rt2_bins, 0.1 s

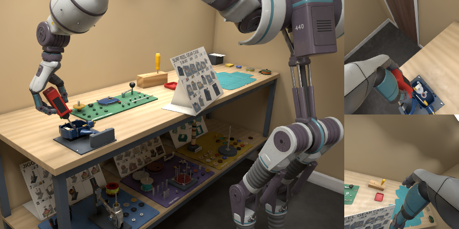R 597 68 567, 0 0 -100, 100 0 0, 119, tips 21 -14 152, 30 130 154, 6 130 155. L 254 869 173, 14 -44 -89, 23 -86 46, 36, tips 21 -29 153, 29 -85 154, 5 -86 154. Base. Camera -923 989 584, 83 -42 -37, -44 -90 3

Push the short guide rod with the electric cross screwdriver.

0 128 128 128 128 128 128 0 128 128 128 128 128 128 128 128 128 128 128 128 128 128 128 210 128 128 128 128 128 128 128 128 128 128 128 128
